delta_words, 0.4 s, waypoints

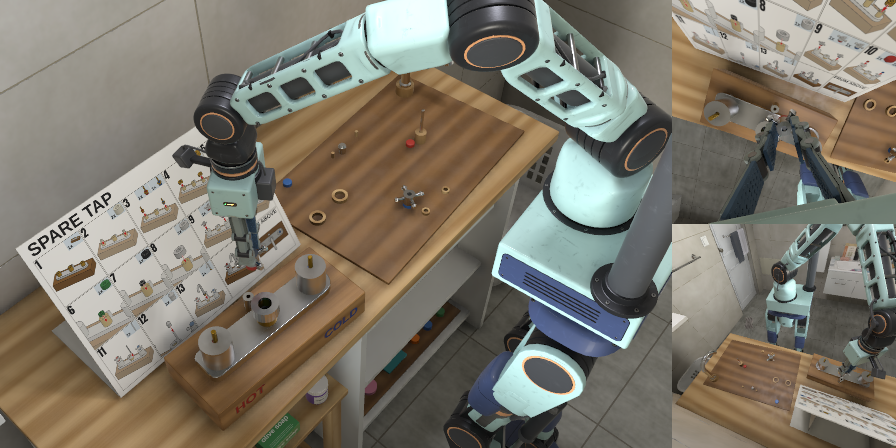R -142 924 736, 1 100 1, 13 -1 99, 22. Base. Camera 1126, -1 76 65, 100 1 0

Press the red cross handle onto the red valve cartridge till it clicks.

R left 40 up 20 near 91 ccw 7 close 11 B500500500
